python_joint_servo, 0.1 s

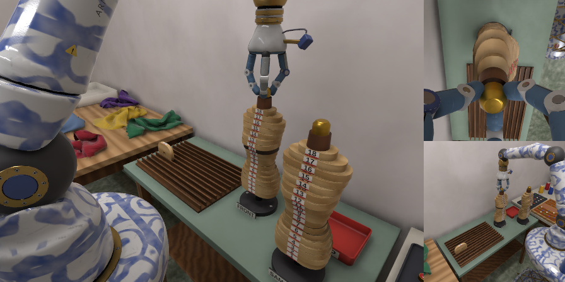R joints 10 26 16 80 -7 75 -146, 557 16 1114, -1 1 -100, -89 45 1, 21, tips 0 -20 146, 16 9 146, -15 9 146. Torso joints 569. Base. Camera 59 -337 1275, 60 67 -44, 73 -68 -4
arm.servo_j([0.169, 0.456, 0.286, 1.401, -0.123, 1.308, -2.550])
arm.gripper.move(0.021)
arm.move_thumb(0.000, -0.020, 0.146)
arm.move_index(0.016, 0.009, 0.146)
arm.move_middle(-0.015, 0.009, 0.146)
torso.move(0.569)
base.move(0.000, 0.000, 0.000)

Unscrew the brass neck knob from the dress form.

arm.servo_j([0.178, 0.457, 0.297, 1.400, -0.130, 1.306, -2.608])
arm.gripper.move(0.022)
arm.move_thumb(0.000, -0.022, 0.146)
arm.move_index(0.017, 0.009, 0.146)
arm.move_middle(-0.016, 0.010, 0.146)
